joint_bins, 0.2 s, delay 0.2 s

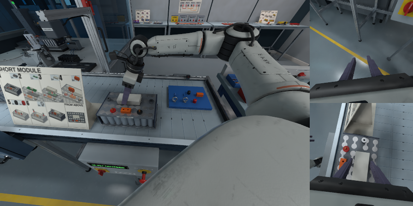R joints 104 46 -104 96 -80 64 0, 546 -166 974, 24 28 -93, 76 -65 0, 70. L joints -38 56 -36 102 125 31 -70, 234 359 585, 64 0 -77, 0 -100 0, 44. Torso joints 358. Base. Head -36 45. Camera 136 -48 1330, 57 -42 -71, -59 -81 0

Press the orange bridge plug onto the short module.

139 154 125 149 117 136 164 131 128 128 128 128 128 128 128 87 128 128 128 128 128 128
